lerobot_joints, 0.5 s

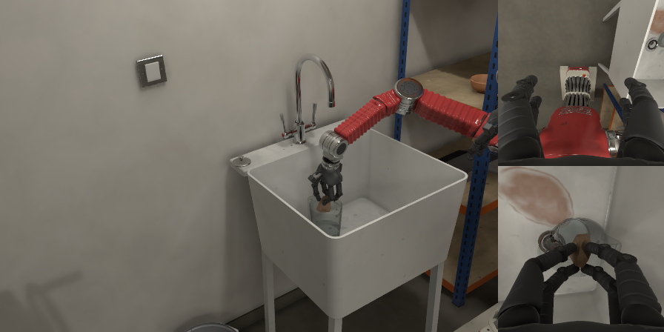R joints -28 121 29 79 106 -73 93, 587 -580 173, 1 -17 -99, 8 -98 17, 12, tips 19 -13 145, 18 15 146, -18 7 143, -18 -11 144. L joints 145 6 -76 71 -58 115 -13, 471 -28 511, 0 0 -100, 0 -100 0, 126, tips 18 74 147, 18 -74 147, -18 -74 147, -18 74 147. Torso joints 163. Camera 1497 595 1149, -41 -77 -49, -86 50 -9
{"right_j1.pos": -28.5, "right_j2.pos": 121.1, "right_j3.pos": 28.7, "right_j4.pos": 78.6, "right_j5.pos": 105.7, "right_j6.pos": -73.3, "right_j7.pos": 92.8, "right_grip.pos": 9, "right_thumb_x.pos": 18.9, "right_thumb_y.pos": -13.4, "right_thumb_z.pos": 145.0, "right_index_x.pos": 18.4, "right_index_y.pos": 14.6, "right_index_z.pos": 145.9, "right_middle_x.pos": -18.4, "right_middle_y.pos": 6.6, "right_middle_z.pos": 142.9, "right_ring_x.pos": -18.4, "right_ring_y.pos": -10.5, "right_ring_z.pos": 144.2, "left_j1.pos": 145.5, "left_j2.pos": 5.6, "left_j3.pos": -76.1, "left_j4.pos": 71.0, "left_j5.pos": -57.6, "left_j6.pos": 115.4, "left_j7.pos": -12.6, "left_grip.pos": 100, "left_thumb_x.pos": 18.4, "left_thumb_y.pos": 74.0, "left_thumb_z.pos": 146.6, "left_index_x.pos": 18.4, "left_index_y.pos": -74.0, "left_index_z.pos": 146.6, "left_middle_x.pos": -18.4, "left_middle_y.pos": -74.0, "left_middle_z.pos": 146.6, "left_ring_x.pos": -18.4, "left_ring_y.pos": 74.1, "left_ring_z.pos": 146.5, "t1.pos": 163.2}

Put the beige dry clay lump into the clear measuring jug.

{"right_j1.pos": -36.7, "right_j2.pos": 119.9, "right_j3.pos": 31.2, "right_j4.pos": 73.6, "right_j5.pos": 111.6, "right_j6.pos": -69.2, "right_j7.pos": 86.9, "right_grip.pos": 0, "right_thumb_x.pos": 17.9, "right_thumb_y.pos": -9.3, "right_thumb_z.pos": 143.1, "right_index_x.pos": 18.4, "right_index_y.pos": 5.6, "right_index_z.pos": 142.9, "right_middle_x.pos": -18.4, "right_middle_y.pos": 5.6, "right_middle_z.pos": 142.0, "right_ring_x.pos": -18.4, "right_ring_y.pos": -7.5, "right_ring_z.pos": 143.3, "left_j1.pos": 145.5, "left_j2.pos": 5.7, "left_j3.pos": -76.1, "left_j4.pos": 71.1, "left_j5.pos": -57.6, "left_j6.pos": 115.4, "left_j7.pos": -12.5, "left_grip.pos": 100, "left_thumb_x.pos": 18.4, "left_thumb_y.pos": 74.0, "left_thumb_z.pos": 146.6, "left_index_x.pos": 18.4, "left_index_y.pos": -74.0, "left_index_z.pos": 146.6, "left_middle_x.pos": -18.4, "left_middle_y.pos": -74.0, "left_middle_z.pos": 146.6, "left_ring_x.pos": -18.4, "left_ring_y.pos": 74.1, "left_ring_z.pos": 146.5, "t1.pos": 163.3}
